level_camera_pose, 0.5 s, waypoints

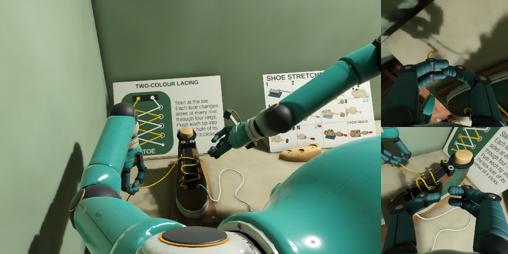R 44 453 794, -68 57 46, 45 -17 88, 13, tips 0 -15 129, 12 14 130, -12 14 131. L -190 544 724, -1 100 0, 48 0 88, 0, tips 0 5 130, 12 -1 131, -12 -3 131. Base. Camera 613, -2 44 90, 100 5 0
R511613449432557546545483588013t500500500i500500500m500500500 L452636431499600500548500588000t500500500i500500500m500500500 B500500500

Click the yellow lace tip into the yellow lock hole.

Ri500500501 L460642433499600500548500588000t500494496i500505497m500506497
